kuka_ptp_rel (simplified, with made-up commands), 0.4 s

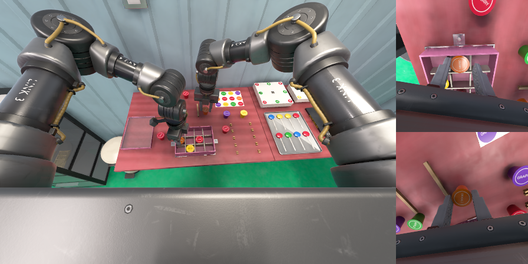R joints 98 -2 -123 73 -60 17 -3, 574 -41 56, 0 0 -100, -17 -99 0, 36. L joints 96 9 -114 118 -67 -5 95, 405 83 51, 0 0 -100, 98 -20 0, 41. Torso joints 717. Base. Head 0 60. Camera 118 0 597, 50 0 -86, 0 -100 0

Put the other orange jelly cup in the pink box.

R: PTP_REL {A1 6.55, A2 1.94, A3 -1.41, A4 12.69, A5 3.75, A6 -0.10, A7 -13.50}
R: GRIP(34.9)
L: PTP_REL {A1 3.87, A2 7.60, A3 -2.50, A4 -5.97, A5 3.37, A6 1.07, A7 -36.16}
L: GRIP(45.0)
SET_torso({t1 1.9})
